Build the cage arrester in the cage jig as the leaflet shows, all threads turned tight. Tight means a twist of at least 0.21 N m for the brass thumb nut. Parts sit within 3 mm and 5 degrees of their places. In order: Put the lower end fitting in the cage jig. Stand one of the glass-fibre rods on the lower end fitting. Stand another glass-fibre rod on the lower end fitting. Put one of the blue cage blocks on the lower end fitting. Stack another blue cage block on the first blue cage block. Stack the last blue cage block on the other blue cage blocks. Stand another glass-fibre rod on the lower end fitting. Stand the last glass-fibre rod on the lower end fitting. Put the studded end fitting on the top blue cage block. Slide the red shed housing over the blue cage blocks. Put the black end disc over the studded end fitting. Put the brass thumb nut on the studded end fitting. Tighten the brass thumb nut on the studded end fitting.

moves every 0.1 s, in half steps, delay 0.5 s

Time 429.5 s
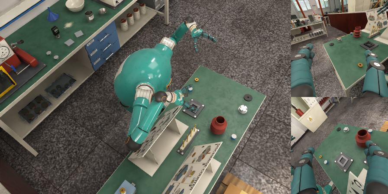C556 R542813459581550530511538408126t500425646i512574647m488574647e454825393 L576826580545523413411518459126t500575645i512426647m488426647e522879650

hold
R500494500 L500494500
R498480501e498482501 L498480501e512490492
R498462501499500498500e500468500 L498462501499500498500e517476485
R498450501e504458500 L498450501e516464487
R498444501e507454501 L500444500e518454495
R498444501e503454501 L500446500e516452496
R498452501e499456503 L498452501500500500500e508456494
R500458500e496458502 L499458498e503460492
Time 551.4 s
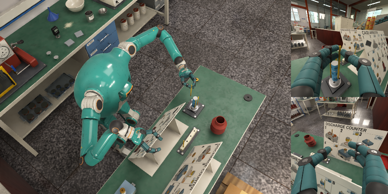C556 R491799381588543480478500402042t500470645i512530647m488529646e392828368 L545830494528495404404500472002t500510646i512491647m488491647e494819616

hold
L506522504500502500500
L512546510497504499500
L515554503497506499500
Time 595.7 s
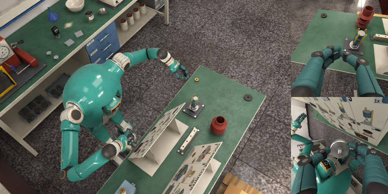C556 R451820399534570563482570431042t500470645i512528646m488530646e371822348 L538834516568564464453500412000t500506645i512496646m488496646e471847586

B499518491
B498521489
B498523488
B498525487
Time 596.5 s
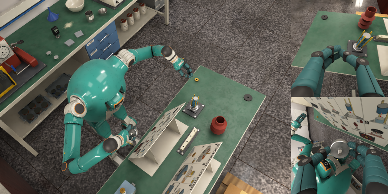C556 R453820407537570561479570432042t500470645i512528646m488530646e371822358 L545834520566564461449500414000t500506645i512496646m488496646e481847592

B497533483
B498535483
B498536481
B497537481
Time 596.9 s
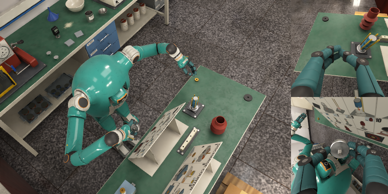C556 R456820415539570560476570433042t500470645i512528646m488530646e372822369 L553834523564564459445500416000t500506645i512496646m488496646e491847598

B497538480
B497539480
B497540480
B497540480
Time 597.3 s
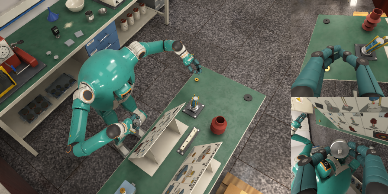C556 R459820423542570558473570434042t500470645i512528646m488530646e373822383 L560834527562564456442501419000t500506645i512496646m488496646e504847605

B497540479
B497540479
B497540479
B497539480
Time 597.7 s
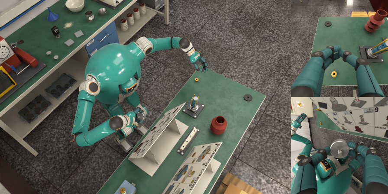C556 R464820434546570555469570436042t500470645i512528646m488530646e375822398 L572834531559564451436500423000t500506645i512496646m488496646e519847612

B497540480
B497539480
B497538480
B498538480
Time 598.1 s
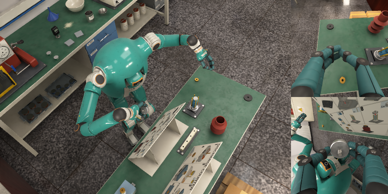C556 R469820443549570552465570438042t500470645i512528646m488530646e379822414 L582834534556564448432500427000t500506645i512496646m488496646e536847619

B498537481
B497536482
B497533483
B497532483
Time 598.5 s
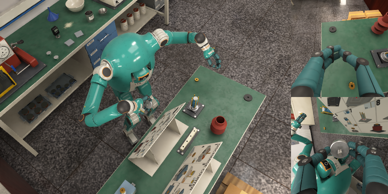C556 R476819454552570549461570440042t500470645i512528646m488530646e383822429 L595834537553564444427500431000t500506645i512496646m488496646e553847624

B498531484
B498530485
B498528486
B498526486
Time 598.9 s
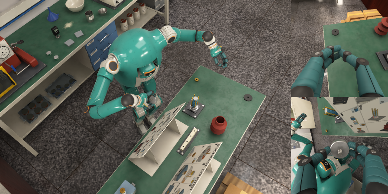C556 R482820462554570546458570443042t500470645i512528646m488530646e388822443 L605835538550564442424500435000t500506645i512496646m488496646e569847628

B498524487
B498521489
B498519490
B499517491
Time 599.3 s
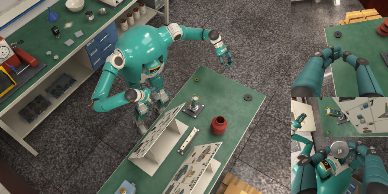C556 R488820470557570543455570445042t500470645i512528646m488530646e393822455 L615835539547564439420500439000t500506645i512496646m488496646e582847630

B499515492
B499512494
B499510495
B499508496
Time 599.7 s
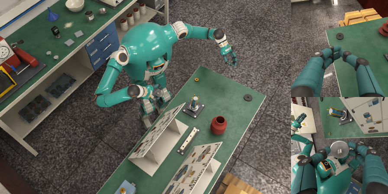C556 R492820475558570541453570446042t500470645i512528646m488530646e397822464 L622834540544564438418500442000t500506645i512496646m488496646e593847632

B499505498
hold
hold
hold
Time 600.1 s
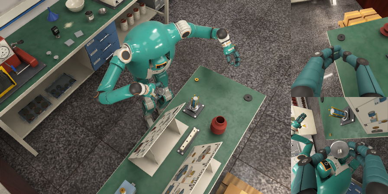C556 R495820478559570539452570448042t500470645i512528646m488530646e400822469 L626834540543564437417500444000t500506645i512496646m488496646e600847633

hold
hold
R501516509
R500532517
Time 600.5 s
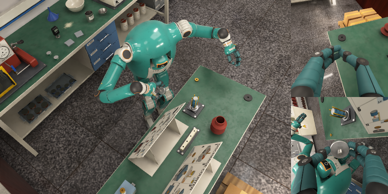C556 R496819479559570539451570448042t500470645i512528646m488530646e401822471 L627834540543564436417500445000t500506645i512496646m488496646e602847633

R499534519501500498500
R499524515
R500514506
hold
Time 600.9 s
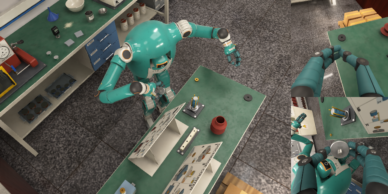C556 R496820479560570539452570448042t500470645i512528646m488530646e401822471 L627834540543564436417500445000t500506645i512496646m488496646e602847633

R500500500
hold
hold
hold
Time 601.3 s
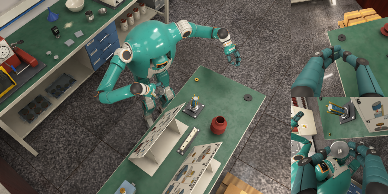C556 R496826482560570539452571448042t500470645i512528646m488530646e398825474 L627834540543564436417500445000t500506645i512496646m488496646e602847633

hold
R525500501493494506500
R553500501486488514500
R575498501480484520500
R584498500477482521500
R587496501474482522500
R587498503472482522500
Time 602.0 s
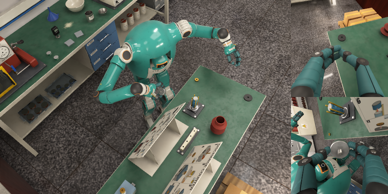C556 R496827482559570539452570447042t500470645i512528646m488530646e398826474 L627834540543564436417500445000t500506645i512496646m488496646e602847633

R587498503471482519500
R588500504471482519500e618442504
R588504504471482519500e611434512
R585506502470482516500e603440522
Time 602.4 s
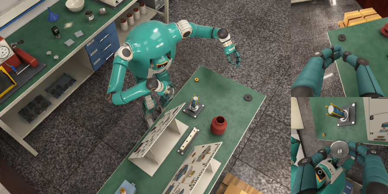C556 R512827482543584534450554432042t500470645i512528646m488530646e419819465 L627834540543564436417501445000t500506645i512496646m488496646e602847633

R576512503473484515500e590444528
R568514502476486512500e576450531
R558522501479488509500
R546524503483490506500
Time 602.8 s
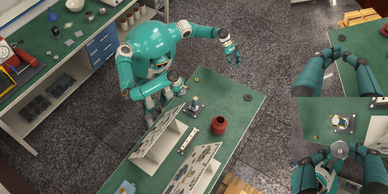C556 R528827482527594522453533418042t500470645i512528646m488530646e447808463 L627834540543564436417501445000t500506645i512496646m488496646e602847633

R529528503488494504500
R513526501
R504516500
hold
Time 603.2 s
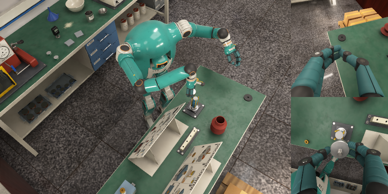C556 R547830482512599503462508408042t500470645i512528646m488530646e467796469 L627834540543564436417500445000t500506645i512496646m488496646e602847633

hold
hold
hold
hold
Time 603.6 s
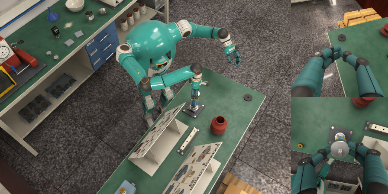C556 R552836482510599497465500406042t500470645i512528646m488530646e475796473 L627834540543564436417500445000t500506645i512496646m488496646e602847633

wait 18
Ri500490498m500488497
hold
hold
hold
hold
hold
hold
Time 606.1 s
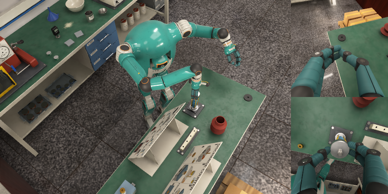C556 R552836482510599497465500406042t500470645i512528646m488530646e475796473 L627834540543564436417500445000t500506645i512496646m488496646e602847633

hold
R498500499
R498502499497500501500
R499506497
R500508500500500500500
R500510500
R500510500
R500510500
R500510500
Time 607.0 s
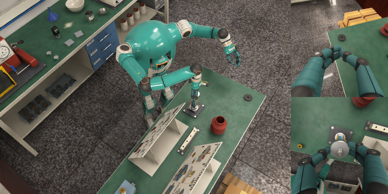C556 R552836482510599496465500406042t500470645i512528647m488530646e475796472 L627834540543564436417500445000t500506645i512496646m488496646e602847633

R500510500
R500508500
R499506502
R499506502
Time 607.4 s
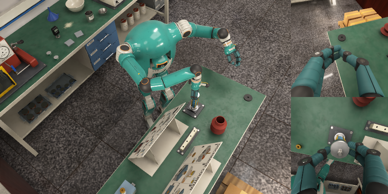C556 R552839482509599496465500406042t500470645i512528647m488530646e474797472 L627834540543564436417500445000t500506645i512496646m488496646e602847633

R500506500
R500508500
R500508500
R500508500
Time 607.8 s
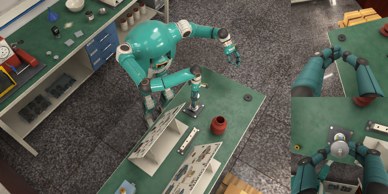C556 R552841482510599496465499406042t500470645i512528647m488530646e474798472 L627834540543564436417500445000t500506645i512496646m488496646e602847633

R500508500
R500508500
hold
hold
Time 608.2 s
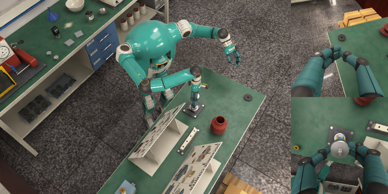C556 R552842482510599496465499406042t500470645i512528647m488530646e474799472 L627834540543564436417500445000t500506645i512496646m488496646e602847633

R500500500
hold
hold
hold
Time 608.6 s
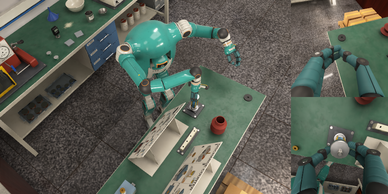C556 R552844482510599496465499406042t500470645i512528647m488530646e474800472 L627834540543564436417500445000t500506645i512496646m488496646e602847633

hold
hold
Rt500513497i500491498m500489498
Rt500506499i500496499m500495499
Rt500499500i500501500m500501500
Rt500498500i500502500m500502500
Rt500497500i500503500m500503500
Rt500497500i500504500m500504500
Rt500493500i500508500m500507500
Rt500495500m500505500
Rt500496500
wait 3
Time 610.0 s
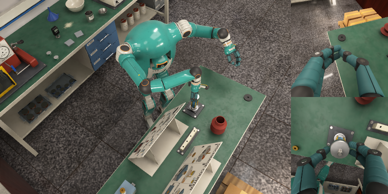C556 R552844482509599496465499406048t500466645i512531647m488533646e474800472 L627834540543564436417500445000t500506645i512496646m488496646e602847633

R497476501 L491500477500508500500t500498499m500501499
R491450501 L481502450502516501500t500509502i500490502m500490502
R475438499499504497500 L472504427502522501500t500528503i500469503m500472503
R454444497498506493500 L466504414501526503500t500540501i500456500m500459501
R427462496496510488500 L463502407501530503500t500535499m500467500
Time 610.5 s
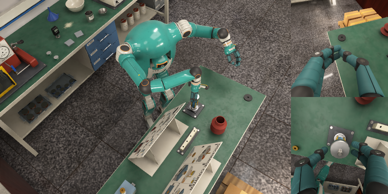C556 R552844482509599496465500406059t500461645i512538647m488537646e474800472 L627834540543564436417500445000t500506645i512496646m488496646e602847633

R404480493493514485500 L462504402502532501500t500524497i500476497m500475497
R392488491491516484500 L461504400502532501500m500487498
R390490490491516484500 L461504401500532500500
R392492491491516484500 L461504401499532502500
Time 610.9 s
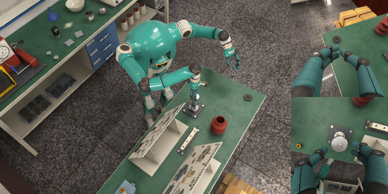C556 R549835482510599495464499407059t500461645i512538647m488537646e472796471 L623835530536565433412501453008t500514647i512488648m488488648e606845627

R395492490493516485500 L461504401501532503500
R394494485491516484500 L461504400502532501500
R394496481490516486500 L461504401502530501500
R393496478490516486500 L461504400502530501500
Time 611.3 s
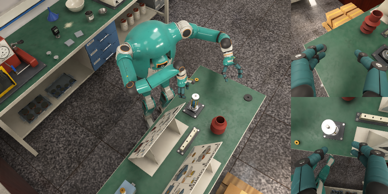C556 R533830481519598490457499410059t500461645i512538647m488537646e451795464 L616835512521566428404501472077t500548646i512452647m488455648e612841612

R401496479490514486500 L465504407502530501500
R431498484493510491500 L475504437500520500500
R462500488495506496500 L487502467498510499500
R478500490497504497500 L494504481500506500500
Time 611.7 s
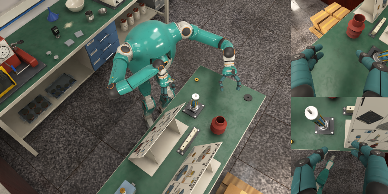C556 R507828478531593479445499416059t500461645i512538647m488537646e423795463 L606836487501567426400500499084t500551645i512450646m488450647e613839592

R480502490497504497500 L496502483500504500500
R478502491497504497500e472494523 L494502483500504500500
R476500491497504497500e472512517 L492502482500504500500e495500490
R481500493496502499500e487552499 L492502482500506500500
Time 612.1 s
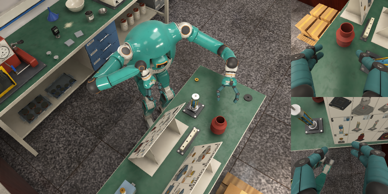C556 R487827474538587469437500423059t500461645i512538647m488537646e395792473 L598837468486568428402500519084t500551645i512450646m488450647e609837574

R481500493497502497500e510604485 L494502483500506500500
R474502484498506495500e518636486 L494504481500506500500
R465506474498510495500e500608504 L493506480500504500500
R464506471496510494500e451504539 L491504479500504500500
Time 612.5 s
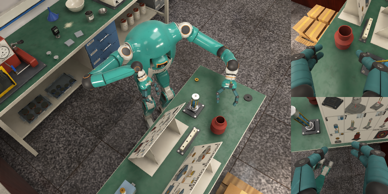C556 R483827472539585466434500424059t500461645i512538647m488537646e387790478 L596837464484568429403500522084t500551645i512450646m488450647e608837570

R467506475493508495500e434464550 L493506480500504500500
R468502477491508495500e455500539 L492504482500506500500
R466508466492510493500e471548532 L493512480
R454516440489512489500e465560547 L493516478500502500500
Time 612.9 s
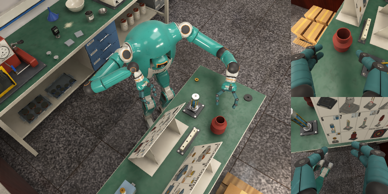C556 R478827470541583463433500426059t500461645i512538647m488537646e387810477 L595838460481568430404500527084t500551645i512450646m488450647e607836566

R446518422485516488500e462558556 L494512483500502500500
R452520419485518490500 L495508492
R465520424486516491500
R474518432488512493500
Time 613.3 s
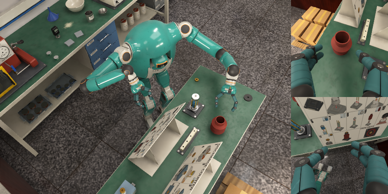C556 R471828464542580457428500430059t500461645i512538647m488537646e377812486 L593839456478568431405500530084t500551645i512450646m488450647e605836562

R480514445490510494500
R486512458491508495500
R491508473
R496504488496502499500
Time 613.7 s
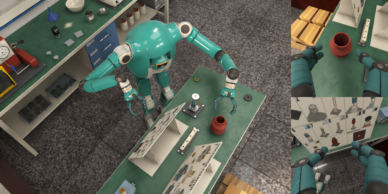C556 R461831448543572446421500438059t500461645i512538647m488537646e371824496 L591841452477569431405500532084t500551645i512450646m488450647e603836559

hold
hold
L490514481497500501500t500495500i500503500m500502500
L479528464495500502500m500501500
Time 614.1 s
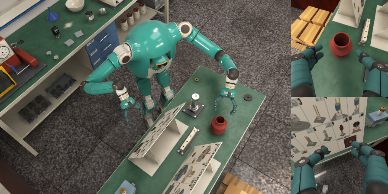C556 R456834436543565437417500444059t500461645i512538647m488537646e370831499 L592842452477569431405500532084t500551645i512450646m488450647e603836560

R501500498 L476534457495498502500t500490500i500507500m500506500
L483532459t500501500i500501500m500501500
L487528467497500501500t500495500i500506500m500505500
L490522477t500502500i500500501m500501500
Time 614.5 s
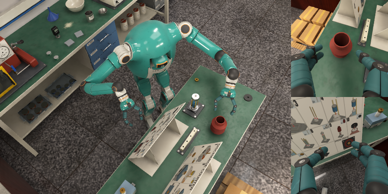C556 R456835434542564436417500445059t500461645i512538647m488537646e370832500 L592842452477569431405500532084t500551645i512450646m488450647e603836560

L496512488t500497500i500505500m500505500
Lt500502500i500499500m500499500
L500500500t500502500m500499500
Lt500496500i500504500m500504500
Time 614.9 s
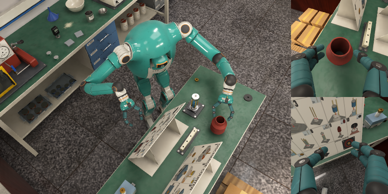C556 R456835434542564436417500445059t500461645i512538647m488537646e370832500 L588848444477566429405499531073t500544645i512454646m488453647e598839555

hold
hold
Lt500495500i500505500m500505500
Lt500495500i500505500m500505500
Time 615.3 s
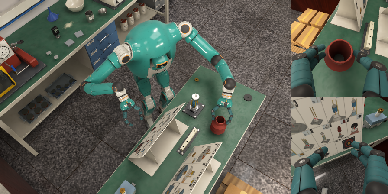C556 R456835434542564436417500445059t500461645i512538647m488537646e370832500 L586851440476566429405499531072t500545645i512456647m488455647e596839553

Lt500495500i500505500m500505500
Lt500499500i500505500m500505500
Lt500501500i500505500m500505500
Li500501500m500505500
Lt500497500i500502500m500502500
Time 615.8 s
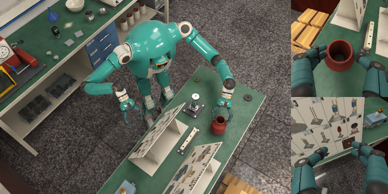C556 R456835434542564436417500445059t500461645i512538647m488537646e370832500 L586851440476566429405499531063t500540645i512461647m488460647e596840553

Lt500489499i500505499m500505499
Lt500483497i500511498m500510498
Lt500482496i500513497m500512497
Lt500482496i500514497m500514497
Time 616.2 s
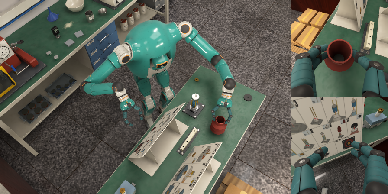C556 R456835434542564436417500445059t500461645i512538647m488537646e370832500 L586851440476566429405499531056t500538646i512465647m488465647e596840553

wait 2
L499474502
L496446505
L485420516
L473414531500498500500
L465408542
L459410551
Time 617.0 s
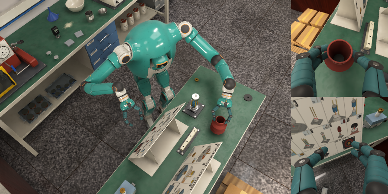C556 R456835434542564436417500445059t500461645i512538647m488537646e370832500 L586851440476566429405499531053t500536645i512467646m488466647e596840553

L454414558500500500500
L449420562500498500500
L445430567e516476508
L439438571499500502500e514476508
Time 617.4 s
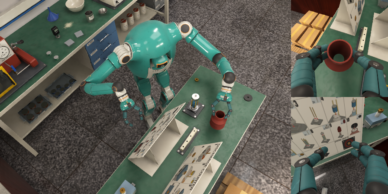C556 R456835434542564436417500445059t500461645i512538647m488537646e370832500 L583836444476566428405499530053t500536645i512467646m488466647e599835552

L437448575499500502500
L437452576
L440458573500500500500
L446466563
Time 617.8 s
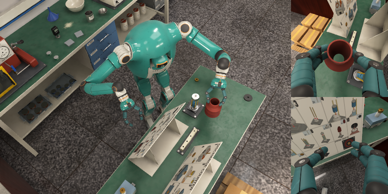C556 R456835434542564436417500445059t500461645i512538647m488537646e370832500 L573818457477566428404499530053t500536645i512467646m488466647e602830554

L462492543
L481518523502500501500
L493534508
L497532503
